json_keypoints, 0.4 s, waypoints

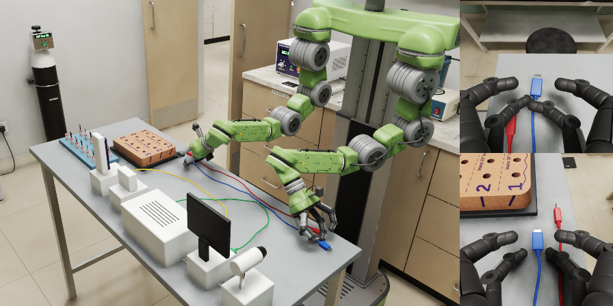R 477 -401 27, 0 -72 -70, -100 0 1, 44, tips 18 -30 131, 18 30 131, -18 21 147, -18 -22 146. L 476 218 27, 1 72 -69, 100 -2 0, 44, tips 18 30 130, 18 -30 130, -18 -15 146, -18 -5 134. Base. Camera 1322 727 799, -60 -65 -47, -74 67 3
{"right": {"points": [477.4, -314.7, 110.7, 509.1, -401.0, 27.1, 444.8, -400.9, 27.4], "thumb": [18.4, -30.1, 130.8], "index": [18.4, 30.2, 130.5], "middle": [-18.4, 20.7, 147.2], "ring": [-18.4, -21.7, 146.2]}, "left": {"points": [474.0, 131.5, 109.8, 507.5, 217.1, 26.4, 443.8, 218.6, 26.7], "thumb": [18.4, 29.7, 130.4], "index": [18.4, -30.1, 130.2], "middle": [-18.4, -14.6, 146.1], "ring": [-18.4, -4.8, 134.3]}, "base": [0.0, 0.0, 0.000]}

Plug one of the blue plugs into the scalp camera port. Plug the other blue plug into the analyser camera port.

{"right": {"points": [477.2, -315.4, 109.7, 508.8, -401.7, 26.1, 444.6, -401.6, 26.4], "thumb": [18.4, -30.0, 131.0], "index": [18.4, 30.4, 130.6], "middle": [-18.4, 24.8, 146.8], "ring": [-18.4, -21.2, 146.3]}, "left": {"points": [474.4, 131.0, 109.9, 507.9, 216.7, 26.5, 444.0, 218.1, 26.8], "index": [18.4, -29.8, 130.0], "middle": [-18.4, -24.5, 147.1], "ring": [-18.4, 32.6, 148.0]}, "base": [-0.3, -0.2, 0.000]}
